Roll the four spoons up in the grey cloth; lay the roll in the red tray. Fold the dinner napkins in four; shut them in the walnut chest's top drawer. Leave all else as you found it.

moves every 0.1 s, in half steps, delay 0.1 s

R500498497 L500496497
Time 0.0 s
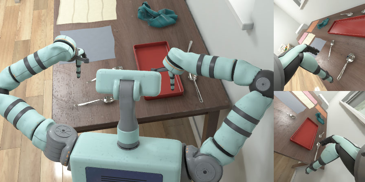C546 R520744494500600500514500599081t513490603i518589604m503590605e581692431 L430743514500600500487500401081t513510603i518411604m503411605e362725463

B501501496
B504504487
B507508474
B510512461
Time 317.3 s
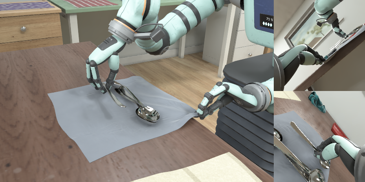C526 R482562385500600500411500454000t513534603i518542604m504541605e516555459 L534569367423553464546585525000t507458603i520459605m503446604e612560322

R503484501
R503484501
R503484501
R503484501
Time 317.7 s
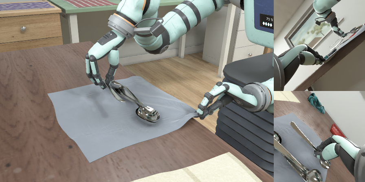C526 R482560385500600500411500454000t513534603i518542604m504541605e515554458 L534569367423553464546585525000t507458603i520459605m503446604e612560322

R501486502
R501488502
R503490501
hold
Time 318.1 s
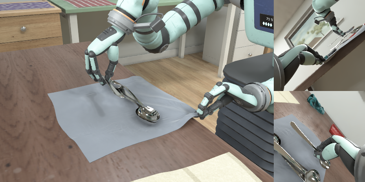C526 R482557385500600500411500454000t513534603i518542604m504541605e515553457 L534569367423553464546585525000t507458603i520459605m503446604e612560322

hold
R501496504
hold
hold
hold
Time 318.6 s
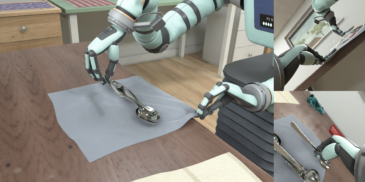C526 R482557385500600500411500454000t513534603i518542604m504541605e515553457 L534569367423553464546585525000t507458603i520459605m503446604e612560322

R505496502
R508494504
R508494506
R511492507
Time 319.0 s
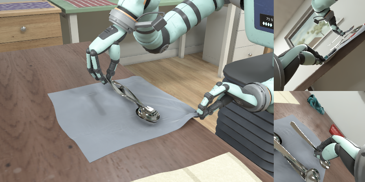C526 R483557385500600500411500454000t513534603i518542604m504541605e515553457 L534569367423553464546585525000t507458603i520459605m503446604e612560322

R513492508
R513494508
R513496506
R511496507
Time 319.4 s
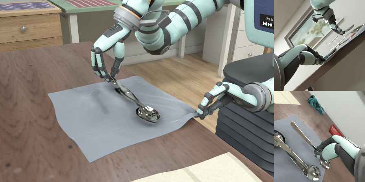C526 R485556386500600500411500454000t513534603i518542604m504541605e516555457 L534569367423553464546585525000t507458603i520459605m503446604e612560322

R512496509
R513496508
R515496507e499502504
R513496508
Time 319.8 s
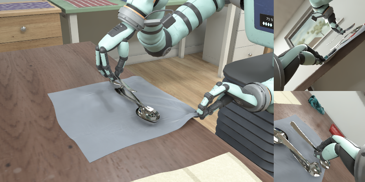C526 R488556387500600500411500454000t513534603i518542604m504541605e517556457 L534569367423553464546585525000t507458603i520459605m503446604e612560322

R511496507
R513498506
R515498507
R513496508
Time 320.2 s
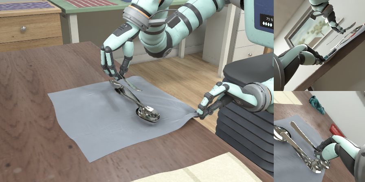C526 R490556389500600500411500454000t513534603i518542604m504541605e518557458 L534569367423553464546585525000t507458603i520459605m503446604e612560322

R511498507
R508502506
R506506504
R503508503
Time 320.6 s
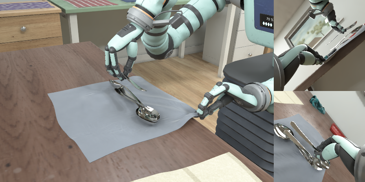C526 R492557389500600500411500454000t513534603i518542604m504541605e519559458 L534569367423553464546585525000t507458603i520459605m503446604e612560322

R503508503
R503508503
R503506501
R503502501
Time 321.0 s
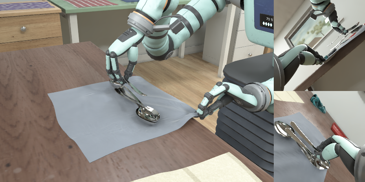C526 R492560390500600500411500454000t513534603i518542604m504541605e519560459 L534569367423553464546585525000t507458603i520459605m503446604e612560322

hold
hold
R503500501
hold
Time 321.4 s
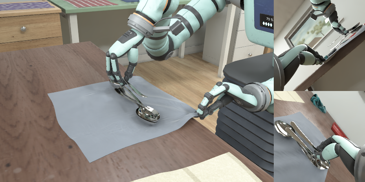C526 R492560390500600500411500454000t513534603i518542604m504541605e519561460 L534569367423553464546585525000t507458603i520459605m503446604e612560322

R501502504
R501502504
R503502501
R503500501
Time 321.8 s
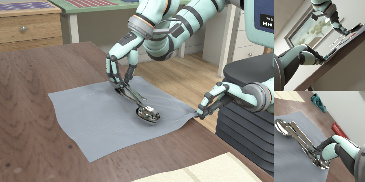C526 R492562390500600500411500454000t513534603i518542604m504541605e519561460 L534569367423553464546585525000t507458603i520459605m503446604e612560322

hold
R501498502
hold
hold
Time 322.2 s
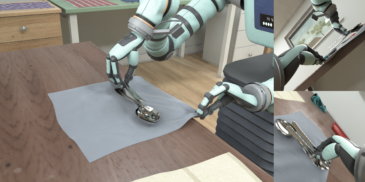C526 R492562390500600500411500454000t513534603i518542604m504541605e519561460 L534569367423552464546585525000t507458603i520459605m503446604e612560322

hold
Rt501500500i500501500m500503500
Rt500493501i500509501m500510501
Rt500488501i501514501m500512500
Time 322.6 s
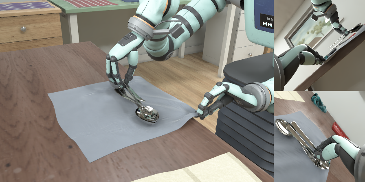C526 R492562390500600500411500454000t513534603i518543605m504542605e519561460 L534569367423553464546585525000t507458603i520459605m503446604e612560322

R503498501t500487501i500513500m500513500
Rt500490500i500508500m500509500
Rt500496500
hold
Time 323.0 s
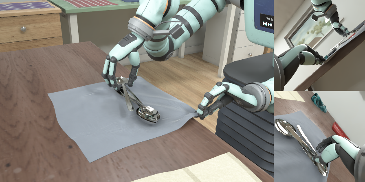C526 R492562390500600500411500454024t513521604i518557605m504557605e519561461 L534569367423553464546585525000t507458603i520459605m503446604e612560322

Rt500501500
hold
R501498502
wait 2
R503498503
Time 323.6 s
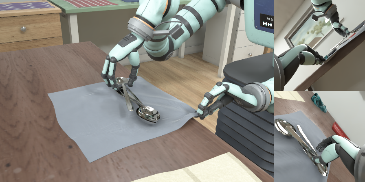C526 R492562390500600500411500454024t513521604i518557605m504558605e519561461 L534569367423553464546585525000t507458603i520459605m503446604e612560322

hold
hold
R501496502
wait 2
R503492501t500496500i500504500m500503500
R503486501t500491500i500509500m500509500
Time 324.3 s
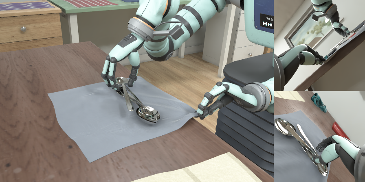C526 R492563390500600500411500454024t513521604i518557605m504558605e519561461 L534569367423553464546585525000t507458603i520459605m503446604e612560322

R501476502t500487500i500513500m500512500
R501470504
R506470506498500505500
R508472512496500508500
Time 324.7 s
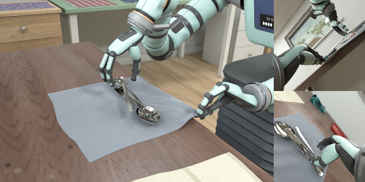C526 R492559390500600500411500454046t513510604i518569605m504569605e519560459 L534569367423552464546585525000t507458603i520459605m503446604e612560322

R512480521493500511500
R516486528488498515500
R518492534487498517500
R519494536488498519500
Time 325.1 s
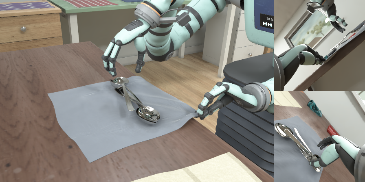C526 R494554393492599494412490454050t513508604i518571605m504570605e520562462 L534569367423553464546585525000t507458603i520459605m503446604e612560322

R518494534490498519500
R518494532490500519500
R519498531488500519500
R518504532488498519500e495504563
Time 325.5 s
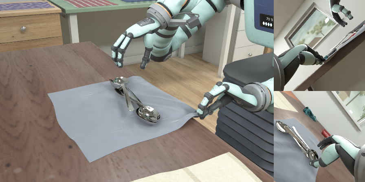C526 R498554400477596485415473455050t513508604i518571605m504570605e520567473 L534569367423553464546585525000t507458603i520459605m503446604e612560322

R516512528490498519500e493500566
R516518526489500517500
R516520526489500517500
R516520526490500519500
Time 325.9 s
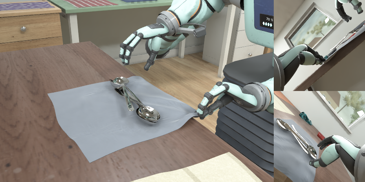C526 R501556406464590476421457458050t513508604i518571605m504570605e520568487 L534569367423553464546585525000t507458603i520459605m503446604e612560322

R515522524490500519500
R515522524490498519500
R513520525490498519500
R512518523491500516500
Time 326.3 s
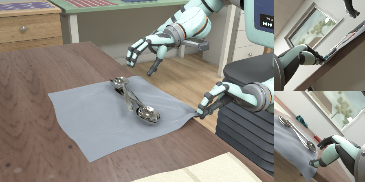C526 R503561412451582469428442461050t513508604i518571605m504570605e522568501 L534569367423553464546585525000t507458603i520459605m503446604e612560322

R510514516493500511500
R508508510494500508500
hold
R503498501
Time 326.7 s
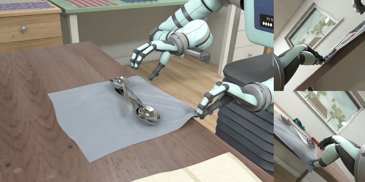C526 R505565415444574464434433465050t513508604i518571605m504570605e524567508 L534569367423553464546585525000t507458603i520459605m503446604e611560322

hold
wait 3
R500498500
hold
hold
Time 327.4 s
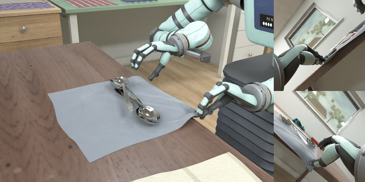C526 R505565415443574464435433465050t513508604i518571605m504570605e524567509 L534569367423553464546585525000t507458603i520459605m503446604e611560322

hold
R505500502496500506500t500497500i500503500m500503500e495494504
R508502506494500513500e500494511
R512502509490500520500m500503500e506498517
R514504510487500524500e510500518
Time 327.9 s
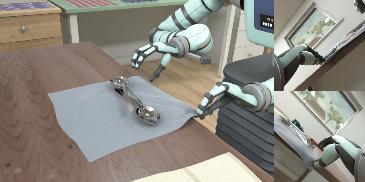C526 R506565416440571462438429467054t513506604i518573605m504572605e524567510 L534569367423553464546585525000t507458603i520459605m503446604e611560322

R516510509486500526500e510502516
R513512508486500526500
R510516505485500524500
R508518504487500524500
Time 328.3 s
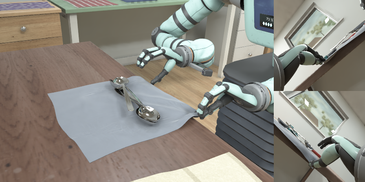C526 R508567417428554456453416475056t513505604i518573605m504573605e527567514 L534569367423553464546585525000t507458603i520459605m503446604e611560322

R505518502487500524500
R503518503489500523500
R500514500491500518500
R494508496494500513500
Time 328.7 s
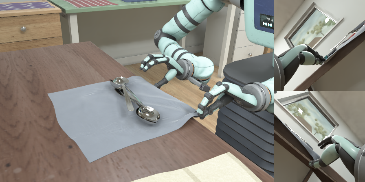C526 R509571418420535452469407483056t513505604i518574605m504574605e529570514 L534569367423553464546585525000t507458603i520459605m503446604e611560322

R489504493494500508500
R485502493496500506500e489496487
R485500493498500505500
R487496492498500505500
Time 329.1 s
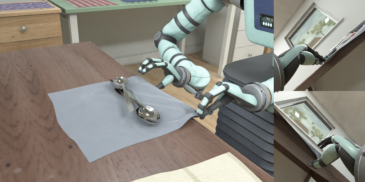C526 R506573416418527450476404487056t513505604i518574605m504574605e529570512 L534569367423553464546585525000t507458603i520459605m503446604e611560322

R492490496
R498484501499500503500
R503480501500500500500
R504478501501500497500
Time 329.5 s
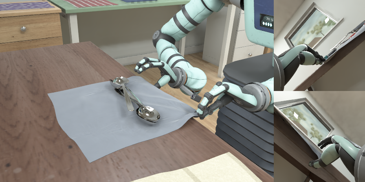C526 R504571415417524450479403489056t513505604i518574605m504574605e528569511 L534569367423553464546585525000t507458603i520459605m503446604e611560322

R504476501504500494500
R503476501506500492500
R500476500507500485500
R498476501510500481500
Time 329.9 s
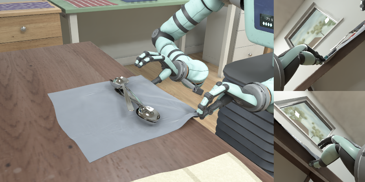C526 R505567415418529450474404486056t513505604i518574605m504574605e527568512 L534569367423552464546585525000t507458603i520459605m503446604e611560322

R500480500509500484500
R500486500506500487500e490492497
R500490500504500492500
hold
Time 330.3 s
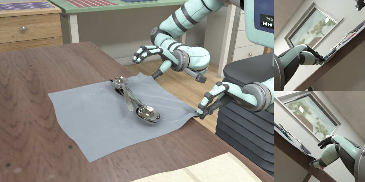C526 R504564415423542453463409480056t513505604i518574605m504574605e525566513 L534569367423552464546585525000t507458603i520459605m503446604e611560322

hold
R504498501t500505500i500497500m500497500
R504500501t500507500i500495500m500495500
R503500501501500497500i500495500
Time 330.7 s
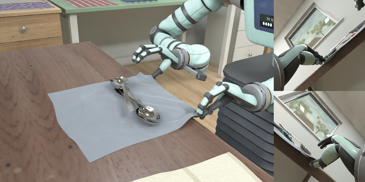C526 R504564415423544453461410479055t513506604i518573605m504573605e525566512 L534569367423553464546585525000t507458603i520459605m503446604e611560322

R503502501t500506500i500495500m500495500
R505502502501500497500i500495500m500495500
R505502502501500497500t500504500i500495500m500495500
R503500501501500497500t500503500i500495500m500495500
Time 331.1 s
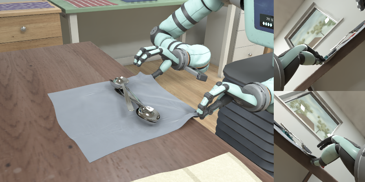C526 R505565416424546453460411479041t513513604i518567605m504567605e525567513 L534569367423553464546585525000t507458603i520459605m503446604e611560322

R503502501501500497500t500504500i500495500m500495500
R504502501501500497500i500495500m500495500
R504502501501500497500t500503500i500495500m500495500
R503502503501500497500t500503500i500495500m500495500
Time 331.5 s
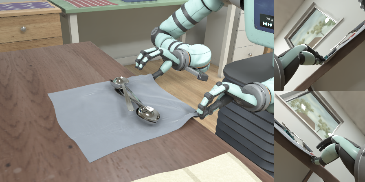C526 R505566416425548454458412478032t513517604i518561605m504561605e526567513 L534569367423553464546585525000t507458603i520459605m503446604e611560322

R503502503501500497500t500503500i500495500m500495500
R505500502501500497500t500504500i500495500m500495500
R505500502501500497500t500504500i500495500m500495500
R503502501503500497500t500504500i500495500m500495500
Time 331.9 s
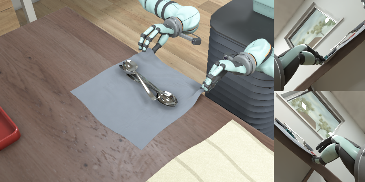C544 R499656453437550440462413468022t513520604i518555605m504555605e499656552 L536658411432553449540585534000t507458603i520459605m503446604e622649382

R502502502t500504500i500495500m500495500
R504502501502500498500t500504500i500495500m500495500
R504502503t499504500i500495500m500495500
Rt499504500i500494500m500495500
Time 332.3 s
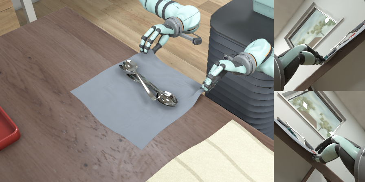C544 R499657453438552441460415466012t513524604i518549605m504549605e499657552 L536658411432553449540585534000t507458603i520459605m503446604e622649382

R502500502502500500500t500504500i500494500m500495500
Rt500504500i500494499m500495500
Rt500505500i500494498m500495500
Rt500505500m500495500
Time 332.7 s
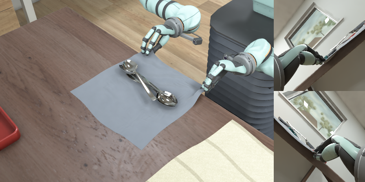C544 R500658453438553442460415466001t513529604i518543606m504543606e500657552 L536658411432553449540585534000t507458603i520459605m503446604e622649382

Rt500505500
Rt500507499
Rt500505498i499499499m500497498
Rt501511496i498495498m500495497
Rt501516494i498491496m500493496
Ri499490496
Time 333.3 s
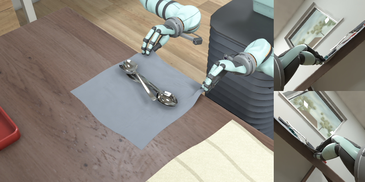C544 R500658453438553442460415466000t513531605i518542605m503540606e500657552 L536658411432553449540585534000t507458603i520459605m503446604e622649382

Rt502516494
hold
hold
hold
R500494500501500496500 L500494500503500496500
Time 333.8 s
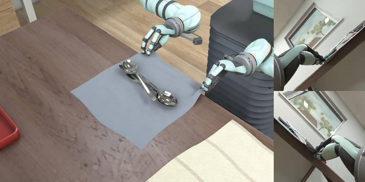C544 R500658453438553442460415466000t512531605i520540605m502539606e500657552 L536658411432553449540585534000t507458603i520459605m503446604e622649382

R498490500505500493500 L500490498505500493500
R496484499509500489500e489492491 L498484496509500489500
R495478495512500484500e488492485 L493478495512500484500
R493472495516500482500e491494481 L491474493516500482500
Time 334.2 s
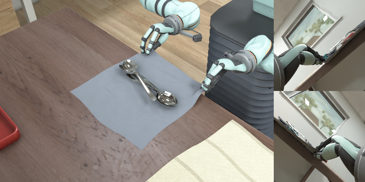C544 R499656453441558444455419463000t513532605i520540605m502539606e499656552 L536657410435558451545581538000t507458603i520460605m503446604e622648382

R493470495520500479500e493496477 L491472493520500479500
R493470493519500477500e494500469 L491470493519500477500
R491470493519500475500e495502462 L491470491519500477500
R489474493519500475500e497504458 L491474491521500477500
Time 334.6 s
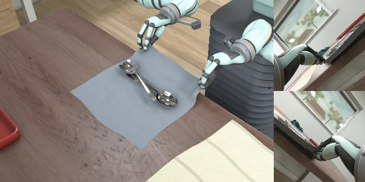C544 R498651452452574453443433453000t513532604i520541605m502539605e497656546 L534652409445574460556567548000t507458603i520460605m503446604e619645381

R491476491519500477500e498504456 L489476491521500477500
R489478489519500477500e500502452 L489478489519500477500
R489480489519500475500e500500450 L488482487519500477500
R489482489519500475500e499498448 L489484489521500479500
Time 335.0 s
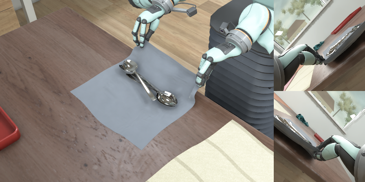C544 R495647450467587465433452444000t513532604i520541605m502538605e497656537 L532647407460587473567548557000t507458603i520460605m503446604e614644380

R487482490519500475500e497494448 L487484490521500479500
R487484490519498475500 L486482488521500477500
R487484490519498475500 L486484488521502477500
R488482487517500476500 L489484489521502477500
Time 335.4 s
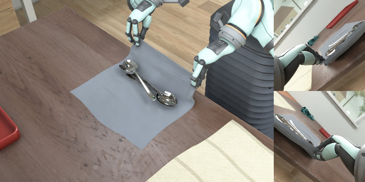C544 R492644448485596478426474438000t513533604i520541605m502538605e496655525 L529645404476596488573526563000t507458603i520460605m503446604e608640380

R488484487517500476500e472456469 L489484489521500477500
R486486488519498475500e456438488 L486488488521500479500
R485488490519500475500e455432494 L484490486520500479500
R484492488517500476500e463438495 L484494486520500479500
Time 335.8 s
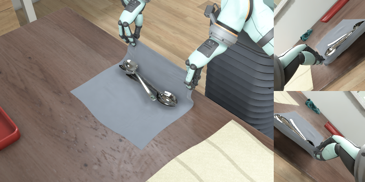C544 R489641445503600492424497436000t514533604i520541605m502538605e490646519 L526642402492600505576503565000t507458603i520460605m503446604e603632378

R484496486517500476500e471444494 L484496486521500479500
R482496486517500476500e478450489 L484498486521500479500
R482496488517502474500 L484498484521498479500
R482498488517502474500 L484500484521498479500
